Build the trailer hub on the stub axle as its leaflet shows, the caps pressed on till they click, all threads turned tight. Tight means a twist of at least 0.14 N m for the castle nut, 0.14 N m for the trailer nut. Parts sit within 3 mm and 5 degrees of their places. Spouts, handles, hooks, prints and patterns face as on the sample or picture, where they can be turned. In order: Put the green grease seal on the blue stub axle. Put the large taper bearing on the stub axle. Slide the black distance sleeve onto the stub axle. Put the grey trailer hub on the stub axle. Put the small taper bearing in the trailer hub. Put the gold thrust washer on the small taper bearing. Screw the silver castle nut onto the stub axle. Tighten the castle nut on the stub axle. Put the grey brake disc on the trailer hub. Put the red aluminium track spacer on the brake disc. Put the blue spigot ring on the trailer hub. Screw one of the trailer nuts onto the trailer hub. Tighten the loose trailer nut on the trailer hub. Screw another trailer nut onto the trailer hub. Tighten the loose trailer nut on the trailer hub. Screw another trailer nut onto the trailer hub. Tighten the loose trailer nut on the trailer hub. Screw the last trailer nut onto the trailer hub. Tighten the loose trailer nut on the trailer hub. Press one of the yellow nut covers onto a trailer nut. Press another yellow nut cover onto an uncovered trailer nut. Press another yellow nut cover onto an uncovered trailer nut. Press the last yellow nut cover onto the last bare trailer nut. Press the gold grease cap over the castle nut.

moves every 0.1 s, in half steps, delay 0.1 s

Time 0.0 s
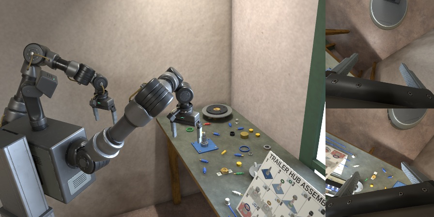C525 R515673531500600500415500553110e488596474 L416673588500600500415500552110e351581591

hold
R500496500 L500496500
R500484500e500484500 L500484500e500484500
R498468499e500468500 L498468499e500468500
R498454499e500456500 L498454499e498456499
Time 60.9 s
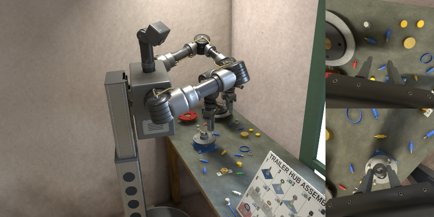C525 R550711619500600500452500413035e575616567 L587711667500600500517500402039e553614709

R465530524
R486524508
R497510502
hold
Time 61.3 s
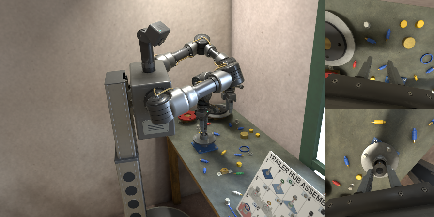C525 R543715624500600500451500413035e571620577 L587711666500600500517500402039e553614709

hold
hold
R499502498
R497508499
R497518499
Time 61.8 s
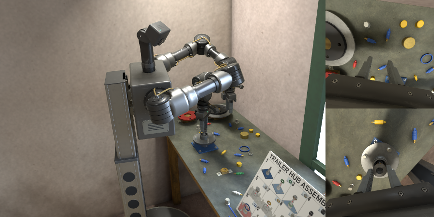C525 R543716624500600500452500413035e571620576 L587711666500600500517500402039e553614709

R499526498
R500528500
R500524500
R500514500
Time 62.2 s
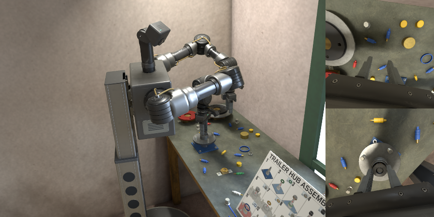C525 R543721624500600500452500413035e571624577 L587711666500600500517500402039e553614709

hold
hold
R500500500499500498510
R500500500499500498509
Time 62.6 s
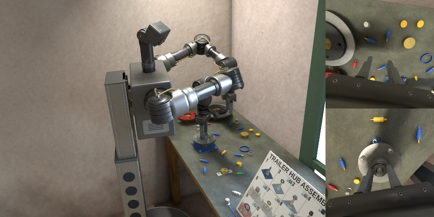C525 R543722624500600500452500413035e571625577 L587711666500600500517500402039e553614709

hold
hold
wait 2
R499496498
R501476497
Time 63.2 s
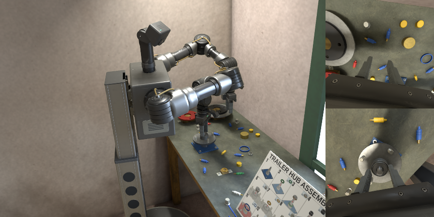C525 R543722624501600500452500413044e571625578 L587711666500600500517500402039e553614709

R504456491500498500500
R509456464500490500500
R516470434501482502500
R527498402501472502500e538482413
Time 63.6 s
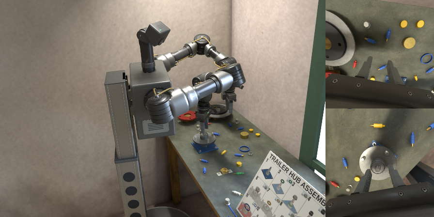C525 R544715619501600500456500410044e572620575 L587711667500600500517500402039e553614709

R533520381500464500500
R534530371498460501500
R533534370498458501500
R533534370500458500500
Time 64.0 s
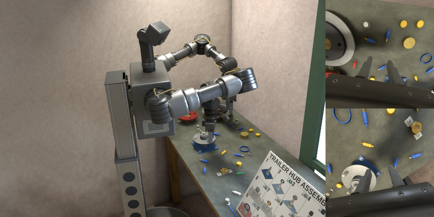C525 R551718595500600500480500402044e580619555 L587711666500600500517500402039e553614709

R534536371500458500500
R533542377500460500500e507530374
R531548385499464498500
R521550415497474499500
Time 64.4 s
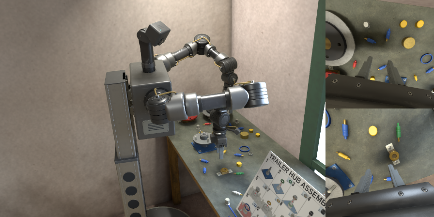C525 R558727569500600500508500400044e584625528 L587711666500600500517500402039e553614709

R514546449498484501500
R505530481500492500500
hold
hold
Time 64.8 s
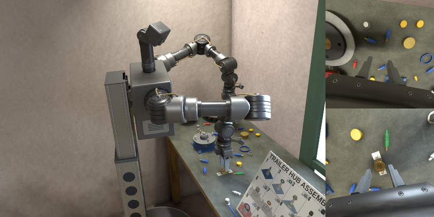C525 R560735560500600500519500402044e584633514 L587711666500600500517500402039e553614709

hold
hold
R504510500
R504520500
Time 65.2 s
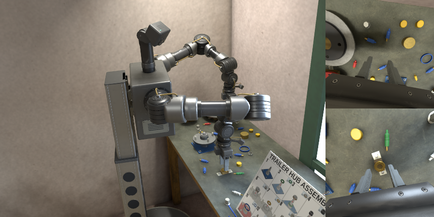C525 R560735560500600500519500402044e584633514 L587711666500600500517500402039e553614709

R503524498
R500518500
R500510500
hold
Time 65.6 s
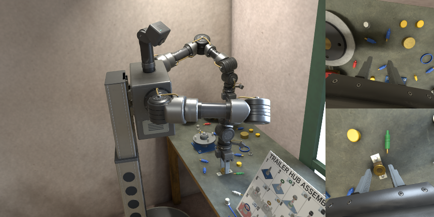C525 R561739560500600500519500402044e583636514 L587711666500600500517500402039e553614709

hold
R498500501500500500479
hold
hold
hold
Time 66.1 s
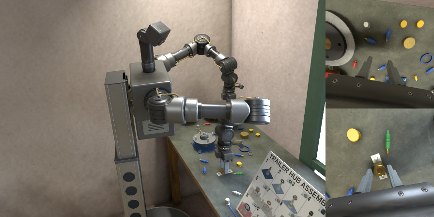C525 R561739560500600500519500402032e583637514 L587711666500600500517500402039e553614709

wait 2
R500496500500500500493
R499476503500500500504
R496454512
R490440541e506442548
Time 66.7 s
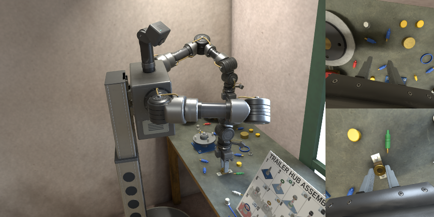C525 R561737560500600500519500402030e584635514 L587711666500600500517500402039e553614709

R481438573
R473448601498498501500
R469460618
R467466623500498500500
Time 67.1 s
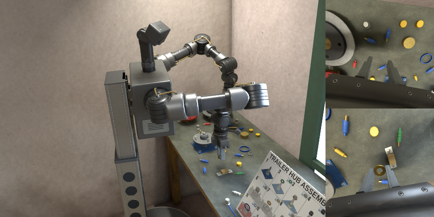C525 R557726573500600500519500402030e585625529 L587711666500600500517500402039e553614709

R466468624e479474623
R465468622e470476619
R466468621500498500500e463478612
R467474619e461486601
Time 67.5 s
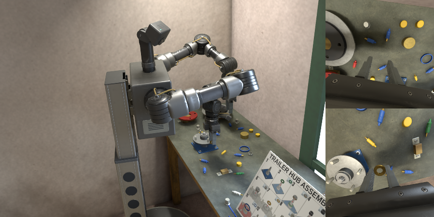C525 R550719599500600499520499402030e580620555 L587711666500600500517500402039e553614709

R470484612e459496593
R477502585e467504569
R485516552
R493516523
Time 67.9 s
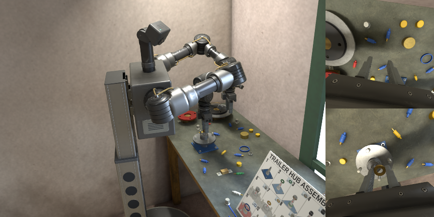C525 R544716621500600499521499402030e572618575 L587711667500600500517500402039e553614709

hold
hold
hold
hold
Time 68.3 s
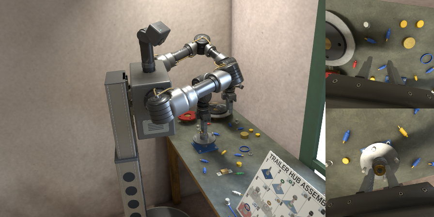C525 R543718624500600500521500402030e570620578 L587711666500600500517500402039e553614709

R500504500
R502506499
R502512499
R500516500
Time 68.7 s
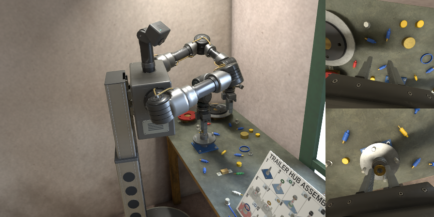C525 R543718624500600499521499402030e571621578 L587711666500600500517500402039e553614709

R499518498
R499516498502500499500
R500510500
hold
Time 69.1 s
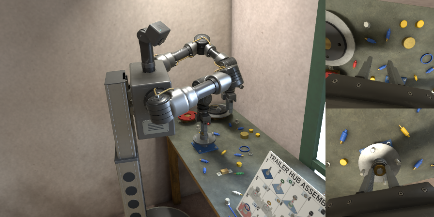C525 R543722624500600500521500402030e571623578 L587711666500600500517500402039e553614709

hold
hold
R500500500500500500510 L504508476500488500500
R500500500500500500509 L511516449499472498500
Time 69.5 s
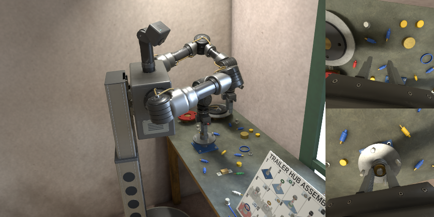C525 R543722624500600500521500402030e571624578 L587711666500600500518500402039e553614709

L517528417500454500500
R501496497501498502500 L524536397500438500500
R501474497 L525540384500428500500
R504450491500500500500 L526540381500422500500
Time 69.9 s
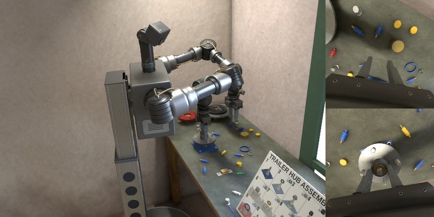C525 R543722624500600500522500402039e571624578 L591717649500600500552500414039e560620697

R509440469 L522540379500418500500e538546393
R516446441 L523542380499418498500
R525466410 L525540379499420498500
R534484383 L525542379500420500500e514544374
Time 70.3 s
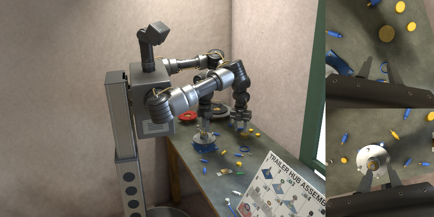C525 R546710616500600500522500402039e573615571 L596726624500600500590500456039e568630675

R538496371 L526540381500424500500e502534370
R537502369 L524538389502434499500e490538372
R535504369 L517530410499450498500e489538394
R536504370 L511522437499468498500
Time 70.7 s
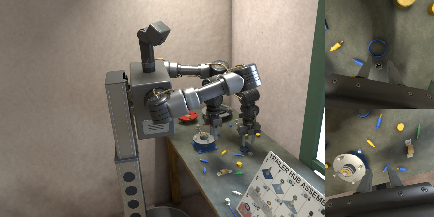C525 R554710589500600501522501402039e581613547 L601734600499600500600501506039e569639649

R537504372 L507510470
R538504371e489500352 L503504489
R536504370e477500350
R535502378e465502355 L500500500500500500500
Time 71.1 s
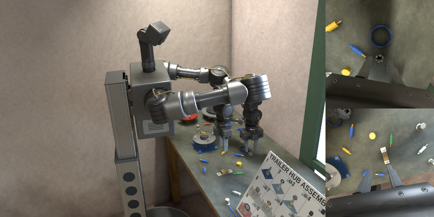C525 R561710563500600501522501402039e582613516 L602736594500600500599500515039e567643638

R527502402
R520502429
R510500463
R504500488
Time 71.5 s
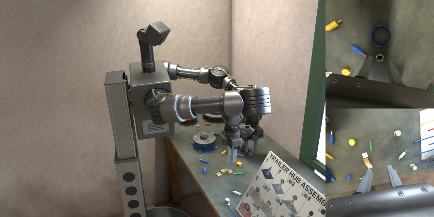C525 R566711544500600501522501402039e575614491 L602736594500600500599500516039e567643638

hold
hold
hold
L500516500
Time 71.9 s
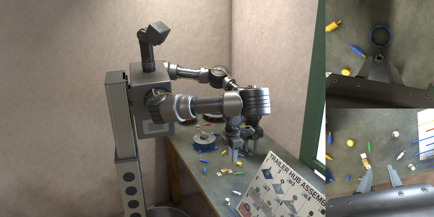C525 R567711543500600500522500402039e574615489 L602736594500600500599500515039e567643638

L498532501500498500500
L496536500
L498528501
L500516500
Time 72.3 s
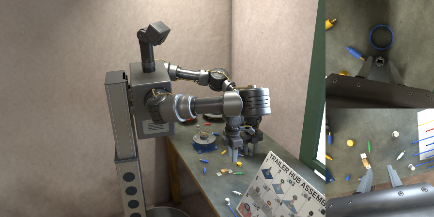C525 R567711543500600500522500402039e574615490 L602741594500600500599500516039e566647637

hold
hold
hold
L500500500500500500476
hold
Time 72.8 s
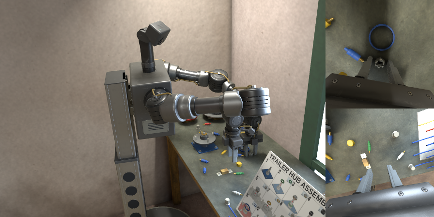C525 R567711543500600500522500402039e574615490 L602743594500600500599500516039e566648636

hold
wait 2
L500500500500500500493
L498486501
L493462504500498500500
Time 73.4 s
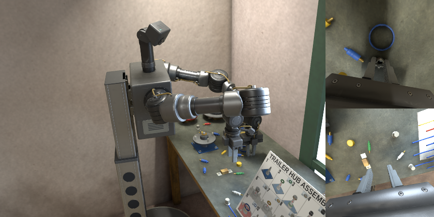C525 R567711543500600500522500402039e574615490 L602743594500600500599500516021e566648636

L477444512500494500500
L448436527500488500500e519448570
L422436541500484500500e517430586
Re500500500 L400446552500480500500e510432590
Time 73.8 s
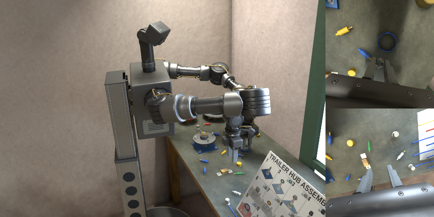C525 R567711543500600500522500402039e574615490 L595731597501600500598499522021e568641645

L387456557499478503500e503436582
L384460559499476503500e497452572
L384462559500476504500e495466564
L384464559499476503500e492462552
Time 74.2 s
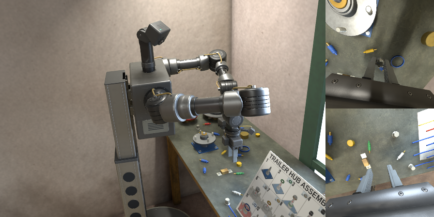C525 R567711543500600500522500402039e574615490 L572722609501600500593499537021e569628662

L386464558501476502500e491448536
L387470557501478502500e491458524
L403486548502482503500e497482518
L434506533501488502500
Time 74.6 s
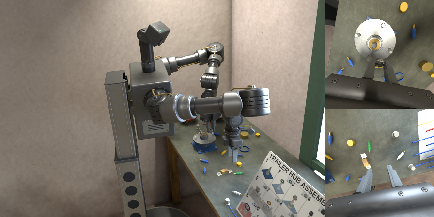C525 R566711543500600500522500402039e574615490 L550715620502600500586499551021e568620671

L464516517501494502500
L485512507
hold
hold
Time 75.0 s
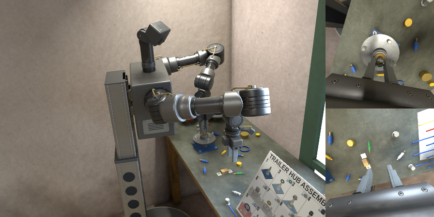C525 R567711543500600500522500402039e574615490 L543717624501600500584500554021e568621671

hold
L499502503
L499506503
L499514503
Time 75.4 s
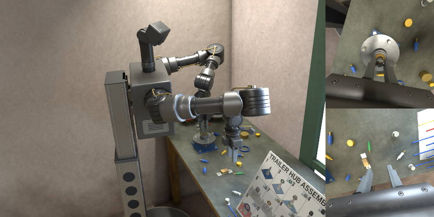C525 R567711543500600500522500402039e574615490 L543718624501600500584500554021e568621672

L500518500501508502500
L500514500500548500500
L498508501500594500500
L498502501500618500500e501500502
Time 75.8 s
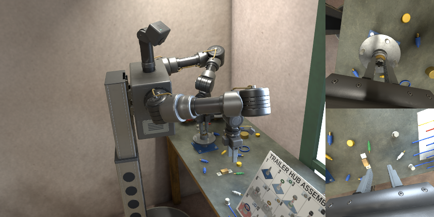C525 R567711543500600500522500402039e574615490 L543720624500600500594500535021e568624672

L498502501500626500500
L498502501500626500500
L498502501500626500500
L498502501500624500500e501500502
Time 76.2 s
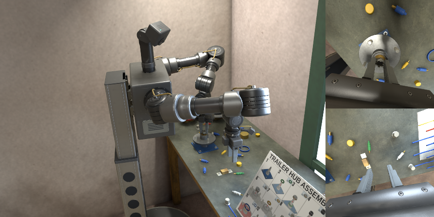C525 R567711543500600500522500402039e574615490 L543720624500600500586500450021e568625672

L498502501500626500500
L498502501500626500500
L498502501500626500500
L498502501500626500500e501502502
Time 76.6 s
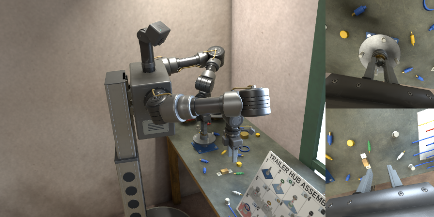C525 R567711543500600500522500402039e574615490 L543720624500600500516500401021e568625672

L498502501500626500500
L498502501500626500500
L498502501500626500500e500504500
L498502501500626500500
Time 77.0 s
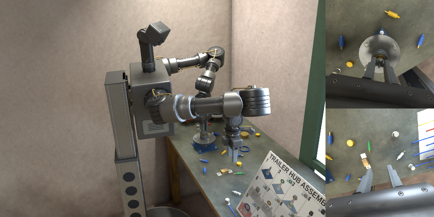C525 R567711543500600500522500402039e574615490 L543720624500600500433500426021e568626672

L498502501500626500500
L498502501500624500500e500504500
L498502501500626500500
L498502501500626500500e500502500
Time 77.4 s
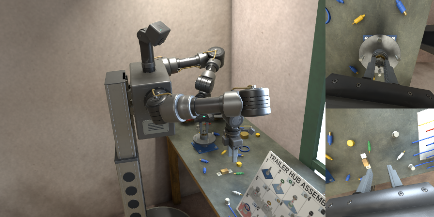C525 R567711543500600500522500402039e574615490 L543721624500600500400500505021e568626672

L498502501500624500500e499482491
L498502501500626500500e499474487
L498502501500624500500
L498502501500626500500
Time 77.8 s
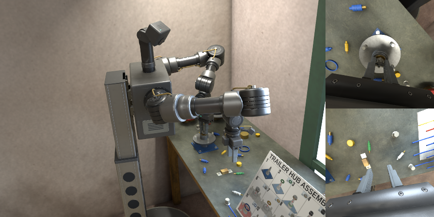C525 R567711543500600500522500402039e574615490 L543721624500600500440500580021e568623671

L498502501500618500500e500500496
L498502501500576500500
L498502501500532500500
hold
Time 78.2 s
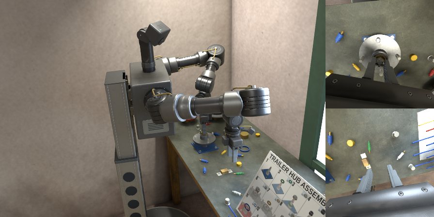C525 R567711543500600500522500402039e574615490 L543721624500600500503500600021e568623671

hold
L498502501500498500510
L498500501500490500500
L498500501500450500500
L500500500500406500500
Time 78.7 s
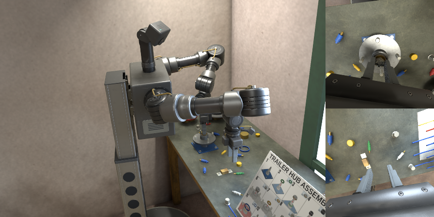C525 R567711543500600500522500402039e574615490 L543721624500600500502500600031e568623671

L500500500500382500500
L500500500500378500500e500494496
L500500500500376500500
L500498500500376500500
